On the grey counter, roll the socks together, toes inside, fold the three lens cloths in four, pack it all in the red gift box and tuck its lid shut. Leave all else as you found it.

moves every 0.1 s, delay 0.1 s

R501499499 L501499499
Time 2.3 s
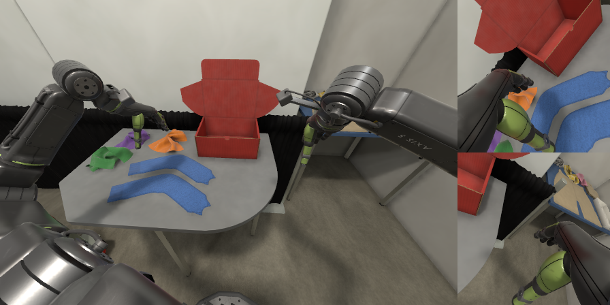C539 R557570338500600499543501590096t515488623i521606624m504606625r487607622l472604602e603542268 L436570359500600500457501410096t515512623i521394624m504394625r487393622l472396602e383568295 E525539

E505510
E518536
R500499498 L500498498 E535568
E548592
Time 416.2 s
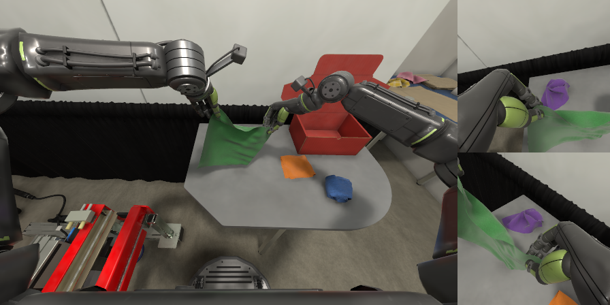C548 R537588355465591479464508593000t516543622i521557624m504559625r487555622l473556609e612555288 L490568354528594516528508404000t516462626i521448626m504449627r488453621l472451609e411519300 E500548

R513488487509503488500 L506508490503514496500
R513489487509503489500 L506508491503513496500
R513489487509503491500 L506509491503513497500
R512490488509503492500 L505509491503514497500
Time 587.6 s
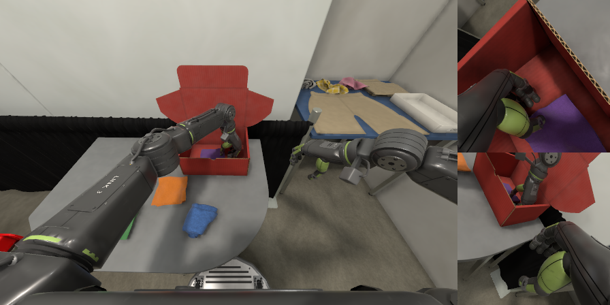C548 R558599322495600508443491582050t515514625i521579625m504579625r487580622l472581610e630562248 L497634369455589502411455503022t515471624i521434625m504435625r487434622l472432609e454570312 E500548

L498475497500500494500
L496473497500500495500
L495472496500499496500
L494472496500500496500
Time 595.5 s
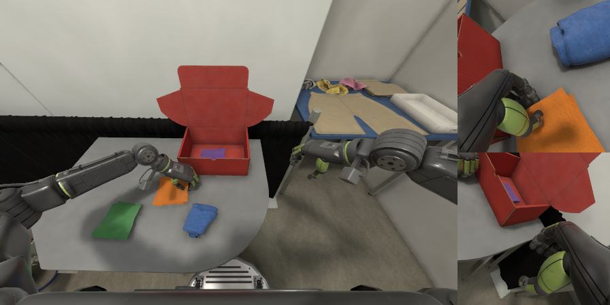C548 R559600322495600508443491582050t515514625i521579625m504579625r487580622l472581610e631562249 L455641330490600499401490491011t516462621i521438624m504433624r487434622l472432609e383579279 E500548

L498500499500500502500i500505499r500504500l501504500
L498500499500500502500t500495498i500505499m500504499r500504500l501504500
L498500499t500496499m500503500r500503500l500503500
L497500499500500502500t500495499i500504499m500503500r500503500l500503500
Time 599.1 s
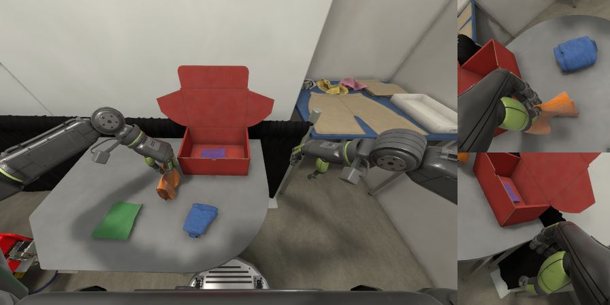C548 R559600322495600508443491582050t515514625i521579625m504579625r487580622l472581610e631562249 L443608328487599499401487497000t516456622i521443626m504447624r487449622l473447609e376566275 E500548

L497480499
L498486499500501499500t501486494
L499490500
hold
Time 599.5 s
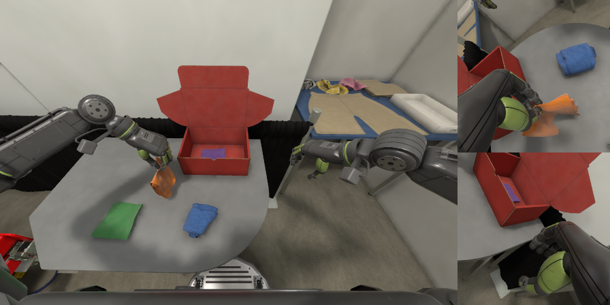C548 R559600322495600508443491582050t515514625i521579625m504579625r487580622l472581610e631562249 L442601328489599500401489500000t516456622i522443626m504447623r487449622l473447609e376564275 E500548

hold
Lm501502499
hold
hold
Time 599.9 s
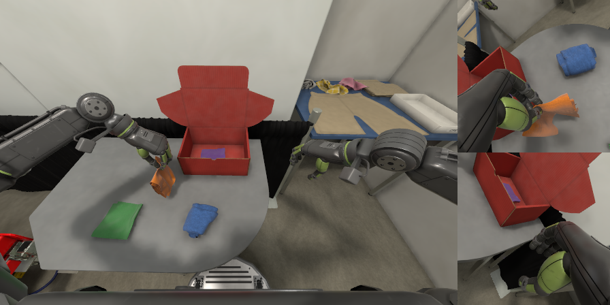C548 R559600322495600508443491582050t515514625i521579625m504579625r487580622l472581610e631562249 L442600328489599500401489500000t516456622i522443626m504447623r487449622l473447609e376564275 E500548

hold
hold
hold
hold
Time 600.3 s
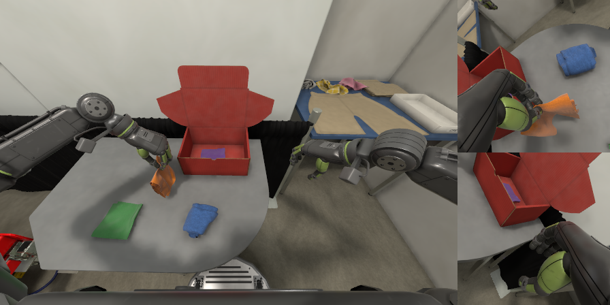C548 R559600322495600508443491582050t515514625i521579625m504579625r487580622l472581610e631562249 L442600328489599500401489500000t517456622i522443626m505447623r487449622l473447609e376564275 E500548

hold
hold
hold
hold
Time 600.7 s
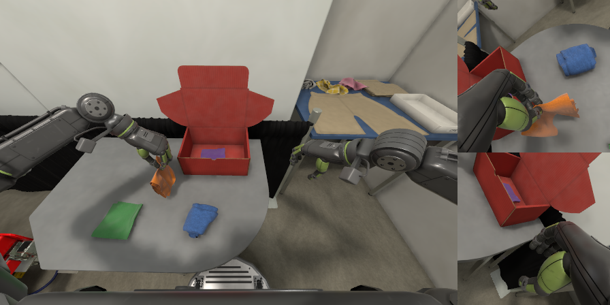C548 R559600322495600508443491582050t515514625i521579625m504579625r487580622l472581610e631562249 L442600328489599499401489500000t517456622i522443626m505447623r487449622l473447609e376564275 E500548

hold
hold
hold
L500491499e499495500
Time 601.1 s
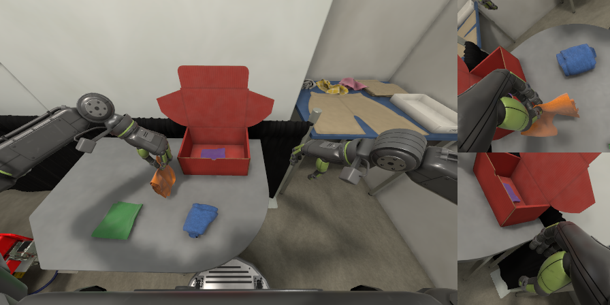C548 R559600322495600508443491582050t515514625i521579625m504579625r487580622l472581610e631562249 L442600328489599500401489500000t517456622i522443626m505447623r487449622l473447609e376564275 E500548

L500482499e499491501
L500473499l500501500
L501469499
L502469499
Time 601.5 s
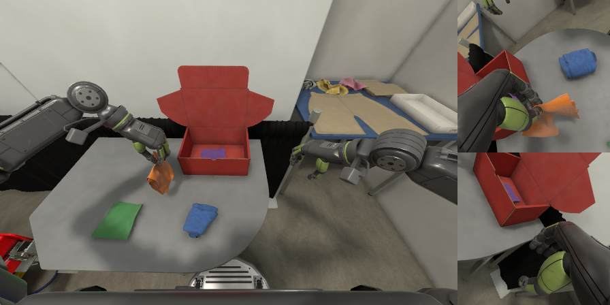C548 R559600322495600508443491582050t515514625i521579625m504579625r487580622l472581610e631562249 L442592328489599500401489500000t517456622i522443626m505447623r487449622l473448609e376561276 E500548

L503470500
L506471505
L509471510
L512476516
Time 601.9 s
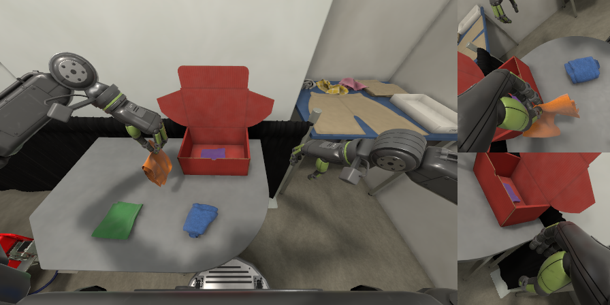C548 R559600322496600508443491582050t515514625i521579625m504579625r487580622l472581610e631562249 L445578330489599500401489500000t517456622i522443626m505447623r487449622l473448609e380556283 E500548

L514481520
L516488522501501500500
L516493522
L517496523e520494521
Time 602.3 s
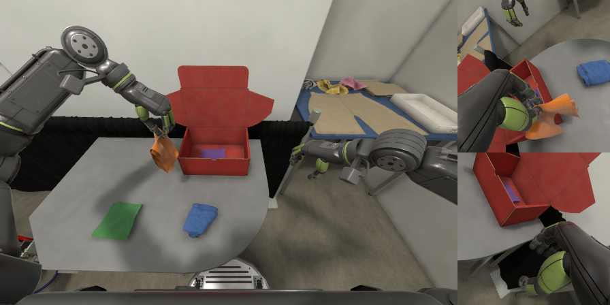C548 R559600322495600508443491582050t515514625i521579625m504579625r487580622l472581610e631562249 L451573340489599500401489500000t517456622i522443626m505447623r487449622l473448609e388554293 E500548

L517496525e523492520
L517497526500501500500e525494521
L517498527e526495519
L517500528501501500500e527496518
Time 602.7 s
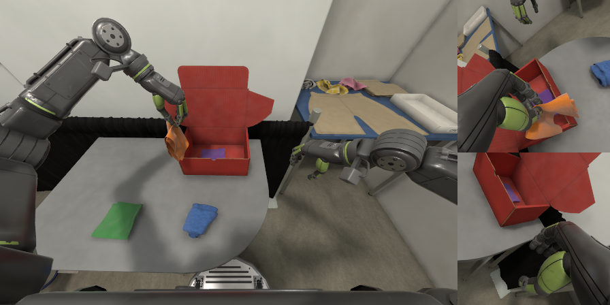C548 R559600322496600508443491582050t515514625i521579625m504579625r487580622l472581610e631562248 L459572351489599500401489501000t517456622i522443626m505447623r487449622l473448609e399551301 E500548

L515501528e528494518
L514503529501501500500
L514507529
L511512525500501500500
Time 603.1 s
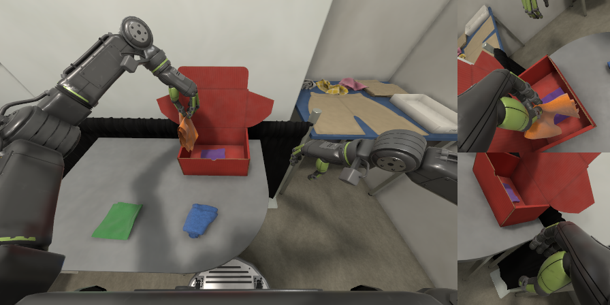C548 R559600322496600508443491582050t515514625i521579625m504579625r487580622l472581610e631562248 L466574364489599500401489503000t517456622i522443626m505447623r487449622l473448609e411550308 E500548

L508513518
L504518509
L501525503
L499530501
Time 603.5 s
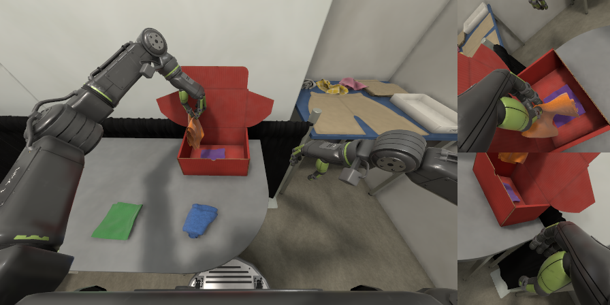C548 R559600322495600508443491582050t515514625i521579625m504579625r487580622l472581610e631562248 L468581370489599500401489503000t517456622i522443626m505447623r487449622l473448609e417551310 E500548

L499533500
L498533499
L497530499
L496522498e494509496
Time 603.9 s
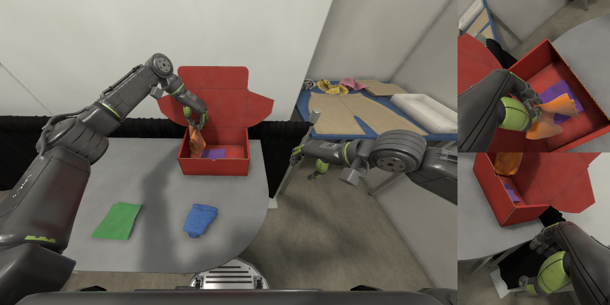C548 R559600322495600508443491582050t515514625i521579625m504579625r487580622l472581610e631562248 L468595370489599500401489503000t517456622i522443626m505447623r487449622l473448609e416559310 E500548

L496515498
L497506499
hold
hold
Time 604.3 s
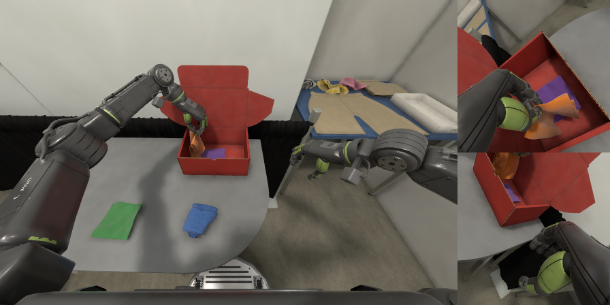C548 R559599322495600508443491582050t515514625i521579625m504579625r487580622l472581610e631562248 L467600370489599500401489503000t517456622i522443626m505447623r487449622l473448609e414561309 E500548

hold
hold
hold
hold
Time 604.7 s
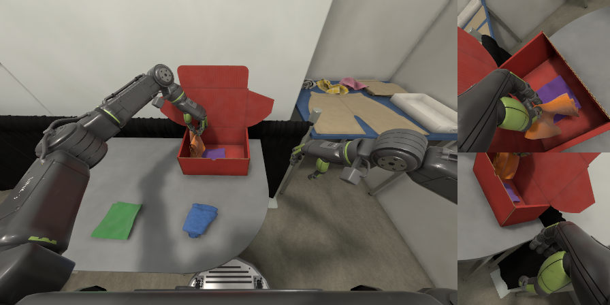C548 R559600322495600508443491582050t515514625i521579625m504579625r487580622l472581610e631562248 L467600370489599500401489503000t517456622i522443626m505447623r487449622l473448609e414561309 E500548

hold
hold
L499504499
L499508499
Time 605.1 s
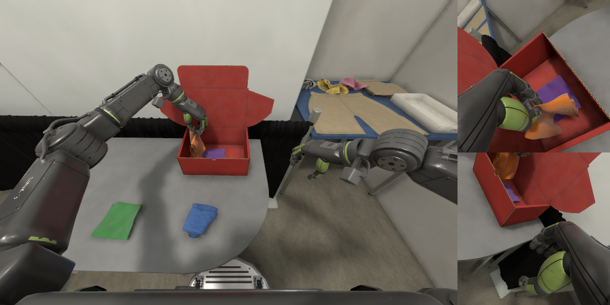C548 R559600322495600508443491582050t515514625i521579625m504579625r487580622l472581610e631562248 L467601370489599500401489503000t517456622i522443626m505447623r487449622l473448609e414562309 E500548

L500513499
L501515499501500500500
L503516499501500502500
L506516499500500504500
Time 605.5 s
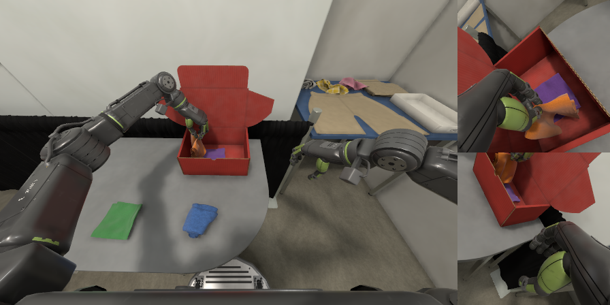C548 R559600322495600508443491582050t515514625i521579625m504579625r487580622l472581610e631562248 L468607370488599501401488503000t517456622i522443626m505447623r487449622l473448609e415565309 E500548

L510514499500500505500
L511513498500500506500
L512512498501500506500
L513511498501500506500
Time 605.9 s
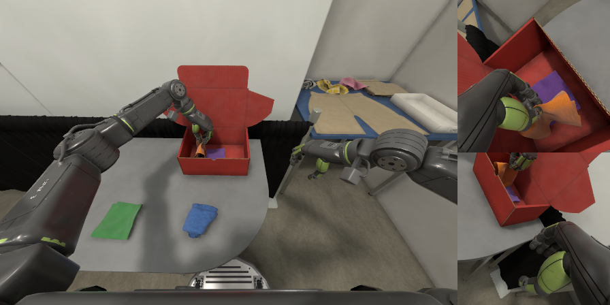C548 R559600322495600508443491582050t515514625i521579625m504579625r487580622l472581610e631562248 L472613370481598501402481503000t517456622i522443626m505447623r487449622l473448609e418566310 E500548

L514510498500500506500
L514511499500500507500
L514511499500500507500
L513511499501500506500
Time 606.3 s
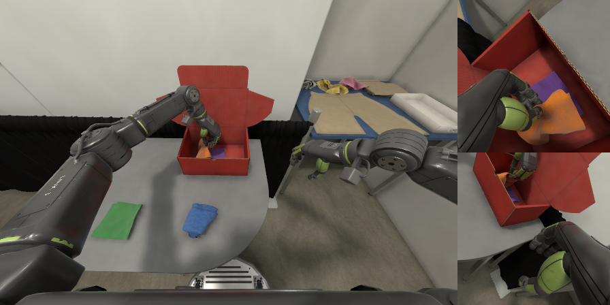C548 R559600322495600508443491582050t515514625i521579625m504579625r487580622l472581610e631562248 L479619370470595501405470503000t516456622i522443626m505447623r487449622l473448609e427567312 E500548

L513511498501500506500
L513512498500500506500
L513512499500501506500
L513511499500501506500
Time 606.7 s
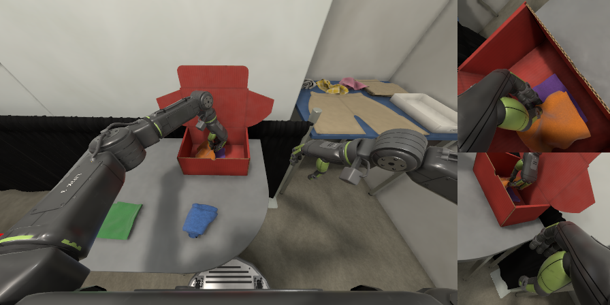C548 R559600322495600508443491582050t515514625i521579625m504579625r487580622l472581610e631562248 L484624370461592501408461503000t516456622i522443626m505447623r487449622l473448609e436567313 E500548

L513511498501500506500
L513512498501500505500
L512512498500500505500
L513511498500500505500
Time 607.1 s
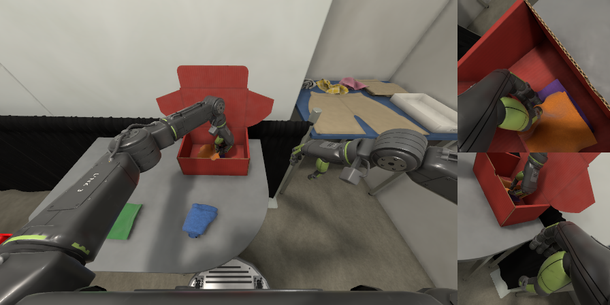C548 R558600322495600508443491582050t515514625i521579625m504579625r487580622l472581610e631562248 L489629370455589502411455503000t516456622i522443626m505447623r487449622l473448609e443568314 E500548

L514510499501500504500
L513510499501500503500
L510508499500500502500
L506504499
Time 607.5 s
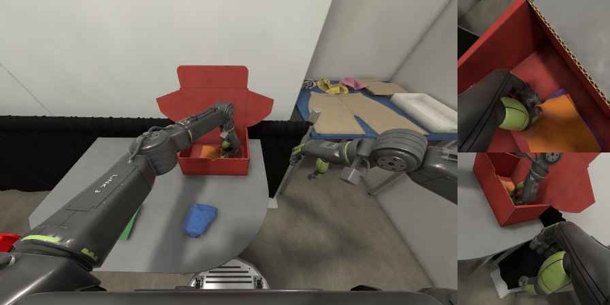C548 R558600322495600508443491582050t515514625i521579625m504579625r487580622l472581610e631562248 L495634370449586502414449503000t516456622i522443626m505447623r487449622l473448609e454569313 E500548

L503501499
hold
hold
hold
hold
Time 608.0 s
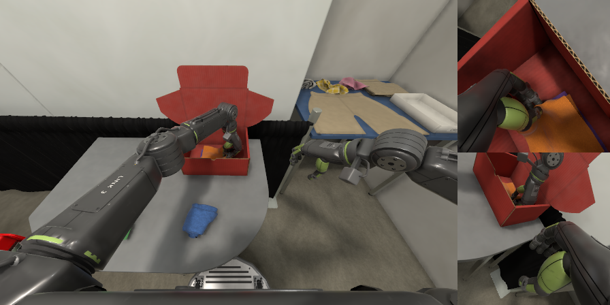C548 R558600322495600508443491582050t515514625i521579625m504579625r487580622l472581610e631562248 L496635370449586502414449503000t516456622i522443626m505447623r487449622l473448609e458570312 E500548

L498498498
L497498498t500492497i499508497m499500500r500498500l499497500
L497498499t499502500i499502499m500496501r500493500l499494500
L497498499t499511502i499495500m500492502r501492500l500491500
L497497499t499513502i499494500m500491502r501492499l500492500
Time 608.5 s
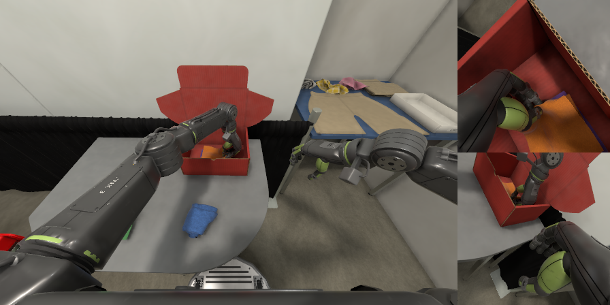C548 R558600322495600508443491582050t515514625i521579625m504579625r487580622l472581610e631562248 L496635370449586502414449503000t516457622i521443626m504445624r487446622l472444609e457570312 E500548

L496497499t499512502i500493500m500494501r500493500l500492500
L496497499t500508501i500494500m500495500r500492500l500492500
Lt500504500
Li500498500
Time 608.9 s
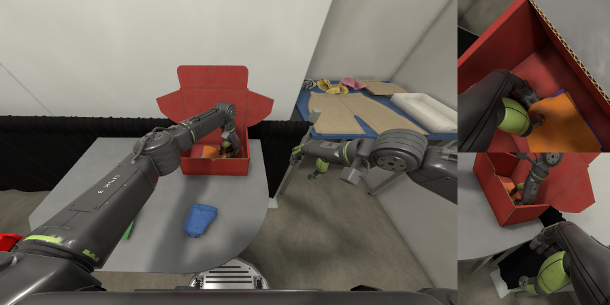C548 R558600322495600508443491582050t515514625i521579625m504579625r487580622l472581610e631562248 L495634370449586502414449503018t515470625i521437625m504437625r488438622l472435609e456570312 E500548

Lm500499500
hold
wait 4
L498498498
hold
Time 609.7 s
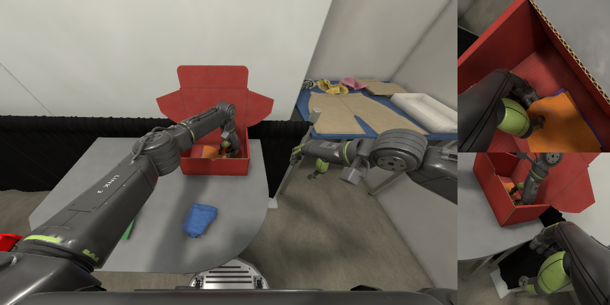C548 R558600322495600508443491582050t515514625i521579625m504579625r487580622l472581610e631562248 L495634370449586502414449503021t515472624i521435625m504435625r488434622l472432609e456570312 E500548

hold
hold
L505498499
L511497499500500498500
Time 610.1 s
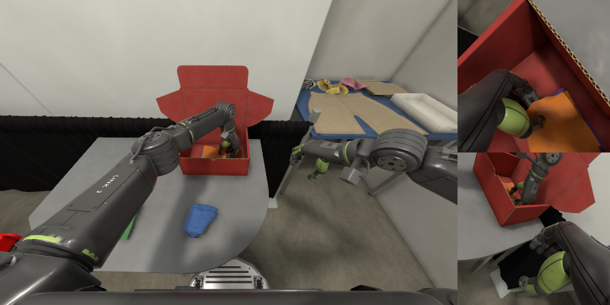C548 R558600322495600508443491582050t515514625i521579625m504579625r487580622l472581610e631562248 L495634370449586502414449503021t515472624i521435625m504435625r488434622l472432609e457569312 E500548

L513491497500500493500
L510484497500500490500e485495503
L504478497500500491500e480492503
L499475496500500493500e479492503
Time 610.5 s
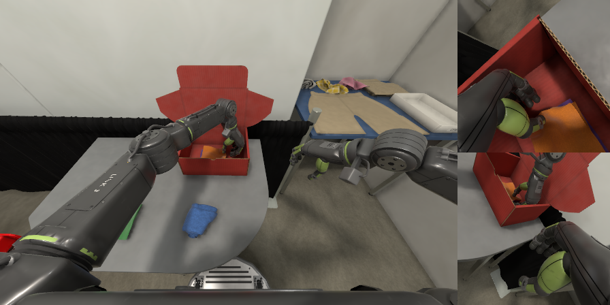C548 R558600322495600508443491582050t515514625i521579625m504579625r487580622l472581610e631562248 L500628369459591502409459503021t515472624i521435625m504435625r488434622l472432609e452567313 E500548

L496473496500500494500
L494472496500499495500
L493473496499499496500
L492475496499500496500m500499500
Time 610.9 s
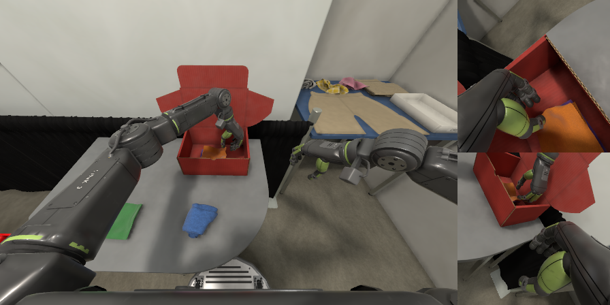C548 R558599322495600508443491582050t515514625i521579625m504579625r487580622l472581610e631562248 L499618368466594502406465503021t515472624i521435625m504435625r488434622l472432609e445565314 E500548

L492478496500500496500
L490482496500500497500t500501500i500499500r500499500l500499500
L488483495500500497500m500499500
L486483495500500497500t500502500i500498500m500499500
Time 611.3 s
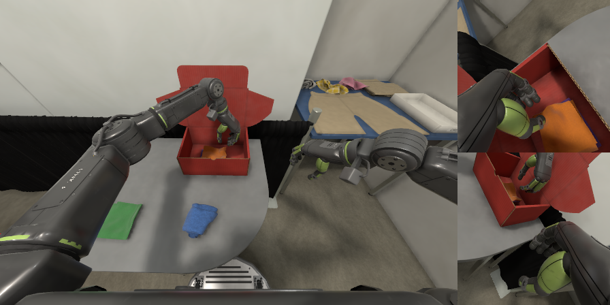C548 R558600322495600508443491582050t515514625i521579625m504579625r487580622l472581610e631562248 L495609366471596501404471503023t515472624i521434625m504434625r488433622l472431609e436562314 E500548

L483484495500499497500r500499500l500499500
L480485494500499497500m500499500r500499500l500498500
L478486494500499497500t500501500i500499500e477496496
L476488494t500501500i500499500m500499500r500499500e477494495
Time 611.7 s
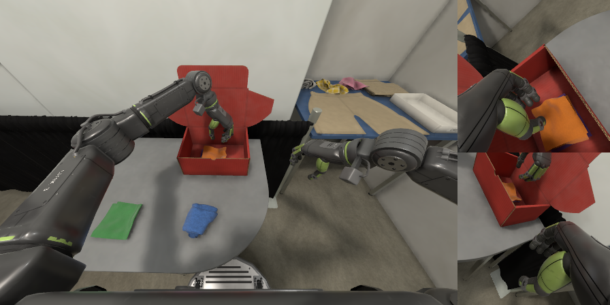C548 R558600322495600508443491582050t515514625i521579625m504579625r487580622l472581610e631562248 L487603364475597501403475502026t515474624i521433625m504433625r488432622l472430609e426561313 E500548

L474489494500499498500m500499500
L472490493499499498500t500502500i500499500m500498500r500498500l500499500
L471491492499499498500i500499500
L471493492i500499500
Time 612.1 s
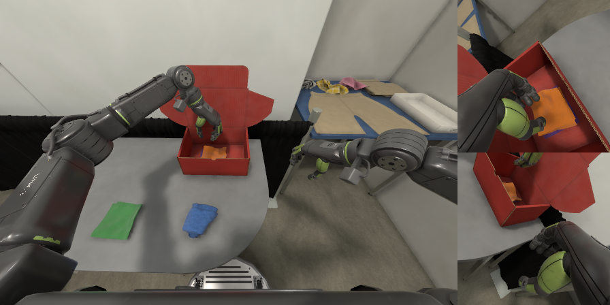C548 R559600322495600508443491582050t515514625i521579625m504579625r487580622l472581610e631562248 L477599362477597501403477501028t515475624i521432625m504431625r488431622l472429609e418560310 E500548

L475495494500499499500
L482497496
L490498497
hold
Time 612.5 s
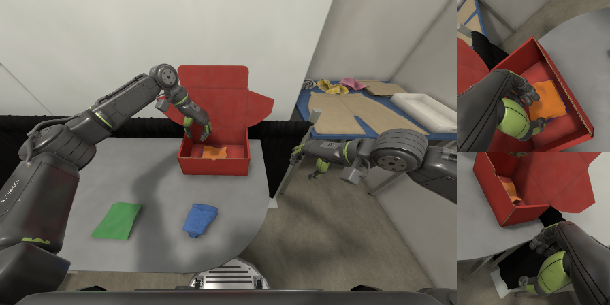C548 R559599322495600508443491582050t515514625i521579625m504579625r487580622l472581610e631562248 L468597360479598500402479500030t515476624i521431625m504431625r488430622l472429609e409561307 E500548

hold
hold
hold
L494499493l500499500
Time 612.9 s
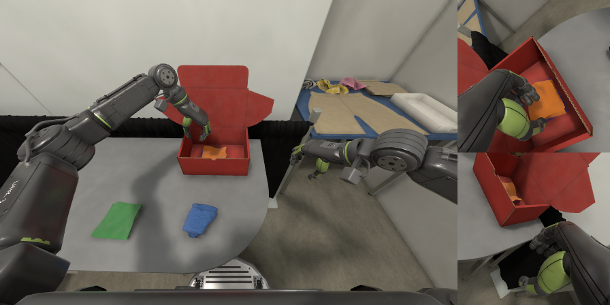C548 R559600322495600508443491582050t515514625i521579625m504579625r487580622l472581610e631562248 L468597360479598500402479500030t515476624i521431625m504431625r488430622l472429609e409560307 E500548

L487499485500500499500t500501500i500499500m500499500r500499500
L480499478500500498500
L476499473500500498500i500499500l500499500
L475499471500500498500e469502477
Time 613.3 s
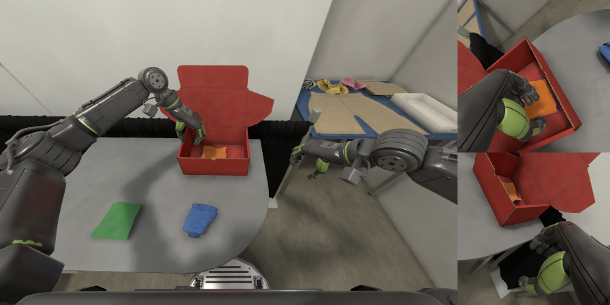C548 R559599322495600508443491582050t515514625i521579625m504579625r487580622l472581610e631562248 L461597352481598501402481500031t515476624i521430625m504430625r488429622l472428609e398562300 E500548

L475500470500501498500t500501500i500499500m500499500r500499500e470500476
L476501471499501498500
L476501472t500501500i500499500l501499500
L476500472500500498500
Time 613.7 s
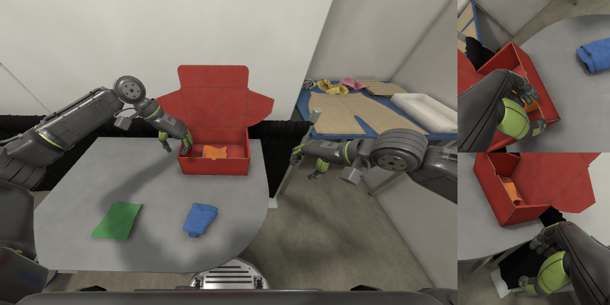C548 R559599322495600508443491582050t515514625i521579625m504579625r487580622l472581610e631562249 L452598341483599500401483501033t515477624i521429625m504429625r488429622l472427609e389562292 E500548

L475501472500501498500l500499500
L475502472499501498500
L475504472499501498500t500501500m500499500r500499500l500499500
L474508471500501498500
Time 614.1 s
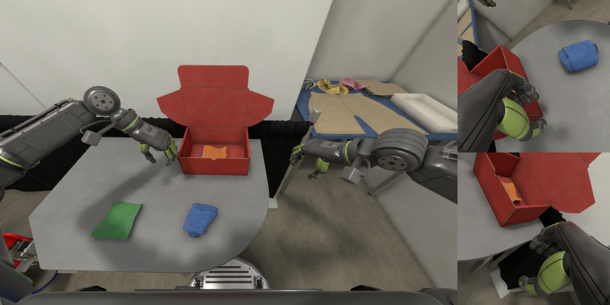C548 R559599322495600508443491582050t515514625i521579625m504579625r487580622l472581610e631562249 L442599330486599500401486502033t515477624i521429625m504429625r488428622l472426609e378563280 E500548

L474510471500501498500
L474511472500501498500
L475513472499501498500i500499500
L477515473499501498500
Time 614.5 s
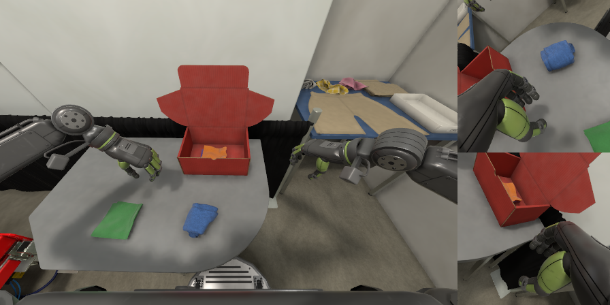C548 R559599322495600508443491582050t515514625i521579625m504579625r487580622l472581610e631562249 L430604318489599501401489503034t515478624i521429625m504428626r488427622l473426609e370561263 E500548

L479516475500501498500
L482518476
L485519478
L487522480
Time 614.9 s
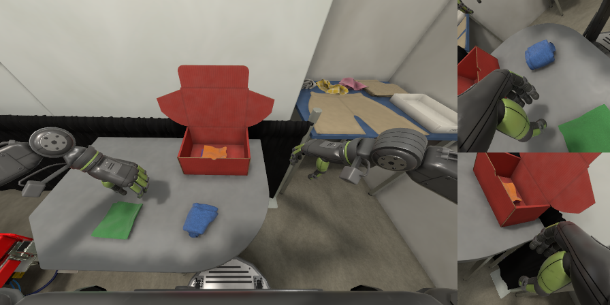C548 R559599322495600508443491582050t515514625i521579625m504579625r487580622l472581610e631562249 L422612308491600501400491504035t515478624i521428625m504428626r488427622l473426609e366557249 E500548

L488526480
L490531482
L492534485
L495535491
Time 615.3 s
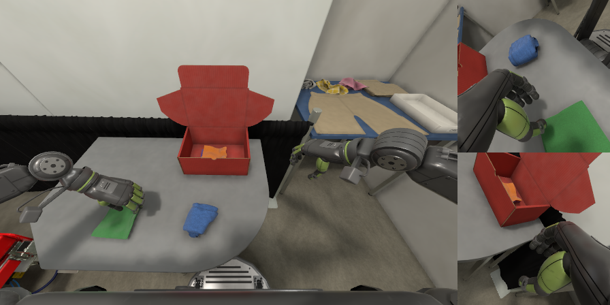C548 R559599322495600508443491582050t515514625i521579625m504579625r487580622l472581610e631562249 L417624300491600501400491504035t515478624i521428625m504428626r488427622l473426609e365553241 E500548

L498533496
L500527499
L500519500
L500509500
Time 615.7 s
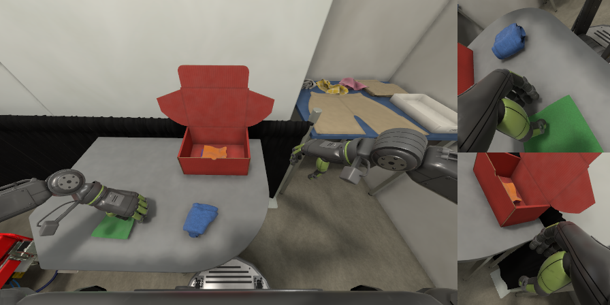C548 R559599322496600508443491582050t515514625i521579625m504579625r487580622l472581610e631562249 L416637298491600500400491504035t515478624i521428625m504428626r488427622l473426609e365556242 E500548

hold
hold
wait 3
L501499501
hold
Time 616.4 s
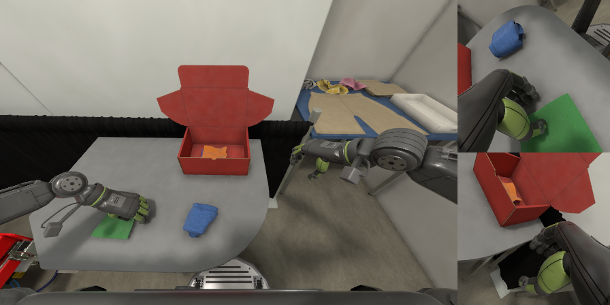C548 R559599322496600508443491582050t515514625i521579625m504579625r487580622l472581610e631562249 L416639299491600501400491504035t515478624i521428625m504428626r488427622l473426609e365557243 E500548

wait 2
L500500500
L500501500
L500501499
L500501499
